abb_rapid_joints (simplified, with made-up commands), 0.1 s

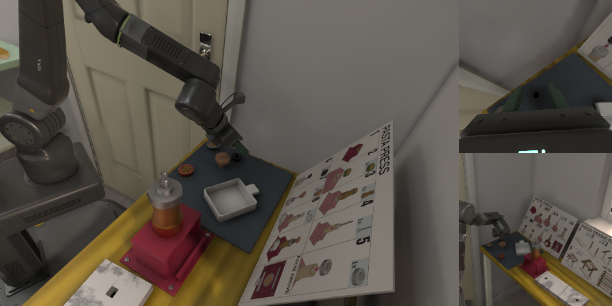R joints 42 31 84 38 36 -59, 516 -371 58, 64 -9 -76, -14 -99 0, 53. Torso joints 266. Base. Camera 88 -800 515, 53 57 -63, 79 -61 11
MoveAbsJ [42.0,30.7,84.0,37.7,36.1,-59.4], v10, fine, tool0;
g_MoveTo 52.9;
Set_torso [265.9];
Set_base [0.0,0.0,0.0];

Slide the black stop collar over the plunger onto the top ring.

MoveAbsJ [42.0,30.9,84.1,37.9,36.0,-59.5], v10, fine, tool0;
Set_base [0.0,-0.2,0.0];
